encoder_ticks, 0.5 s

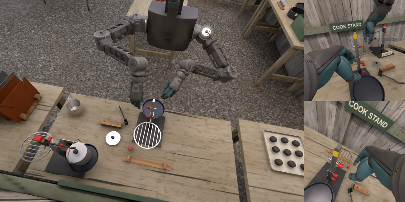R joints 95 29 -81 85 -114 77 -120, 654 -70 328, 0 12 -99, 100 -1 -1, 19, tips 15 23 124, 15 70 126, 6 43 74, -10 40 66. L joints 54 45 -54 129 32 -68 80, 523 48 283, 26 -48 -83, -96 -1 -30, 46, tips 15 -16 124, 23 -77 125, 6 -77 125, -10 -40 66. Torso joints 241. Base. Camera 1090 33 1063, -54 -5 -84, -19 98 7
3130,2377,1128,3017,749,2922,688,19,15,23,124,15,70,126,6,43,74,-10,40,66,2667,2560,1432,3516,2412,1269,2954,46,15,-16,124,23,-77,125,6,-77,125,-10,-40,66,241,0,0,2048

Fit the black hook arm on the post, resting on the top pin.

3131,2378,1128,3016,749,2922,686,19,15,23,124,15,70,126,6,43,74,-10,40,65,2668,2556,1431,3513,2410,1268,2955,46,15,-16,124,24,-78,125,6,-78,125,-10,-40,66,241,1,-75,2022
